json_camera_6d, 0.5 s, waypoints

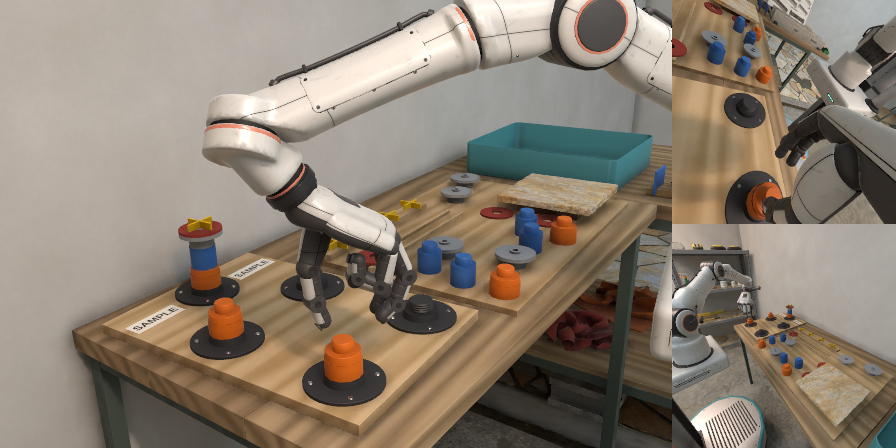R 22 116 905, 3 94 33, 95 -13 29, 60, tips 21 26 176, 34 107 178, 8 106 178, -14 60 82, -31 59 74. Base. Camera 1355, -4 -94 -34
{"arm": {"position": [0.022, 0.116, 0.905], "rotation": [-0.318, -0.308, 0.897, 0.948, -0.131, 0.292], "gripper": 0.060, "thumb": [0.021, 0.026, 0.176], "index": [0.034, 0.107, 0.178], "middle": [0.008, 0.106, 0.178], "ring": [-0.014, 0.060, 0.082], "little": [-0.031, 0.059, 0.074]}, "base": [0.000, 0.000, 0.000]}

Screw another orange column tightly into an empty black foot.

{"arm": {"position": [0.155, 0.058, 1.018], "rotation": [-0.557, -0.265, 0.787, 0.830, -0.214, 0.515], "gripper": 0.080, "thumb": [0.021, 0.015, 0.176], "index": [0.034, 0.117, 0.178], "middle": [0.009, 0.117, 0.178], "ring": [-0.014, 0.058, 0.093], "little": [-0.030, 0.055, 0.084]}, "base": [0.000, 0.000, 0.001]}
